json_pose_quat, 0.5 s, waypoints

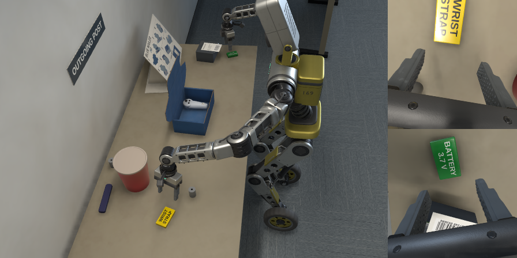R 398 -514 87, 0 0 -100, -47 88 0, 61. L 471 588 100, 7 23 -97, 95 -32 0, 72. Base. Camera 41 1435 1501, 21 -64 -73, -97 -22 -8
{"right": {"position": [0.398, -0.514, 0.087], "rotation": [0.000, -0.243, 0.970, 0.000], "gripper": 0.061}, "left": {"position": [0.471, 0.588, 0.100], "rotation": [0.072, -0.806, -0.579, -0.097], "gripper": 0.072}, "base": [0.000, 0.000, 0.000]}

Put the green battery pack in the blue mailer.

{"right": {"position": [0.394, -0.522, 0.072], "rotation": [0.000, -0.230, 0.973, -0.002]}, "left": {"position": [0.473, 0.630, 0.068], "rotation": [0.081, -0.777, -0.615, -0.105]}}
